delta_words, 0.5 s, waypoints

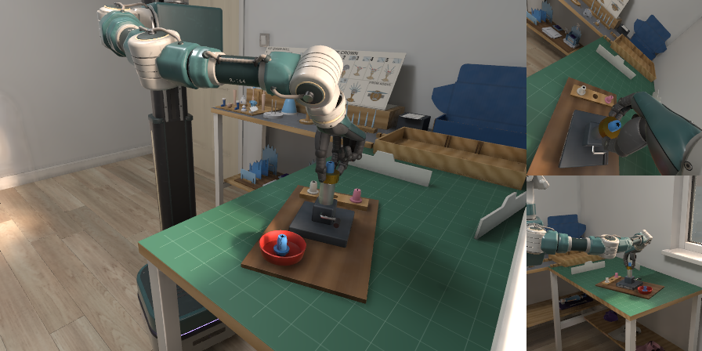R 146 239 603, 1 100 2, 67 -3 74, 37, tips 15 19 125, 24 72 125, 6 72 125, -10 40 66, -21 39 60. Camera 1179, 1 39 92, 100 -4 0

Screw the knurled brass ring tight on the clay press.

R left 1 up 1 near 1 cw 36 tipleft 1 close 18t501522495i499489498m500491497r500500495l501501495
